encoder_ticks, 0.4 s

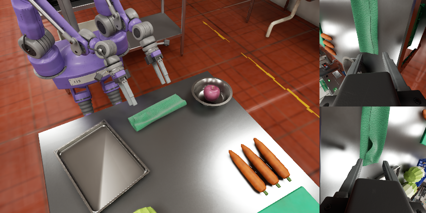R joints -43 13 141 -34 51 -45, 388 106 871, 66 11 -74, 73 12 67, 46. L joints 21 -8 144 14 42 -106, 337 287 871, 66 11 -74, -73 -13 -67, 46. Torso joints 284. Camera 1007 -34 1576, -59 25 -77, 43 90 -4
1558,2191,3651,1663,2628,1538,46,2282,1960,3692,2204,2523,838,46,284

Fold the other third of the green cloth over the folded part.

1631,2259,3493,1872,2817,1461,19,2248,2081,3553,2111,2771,905,17,284
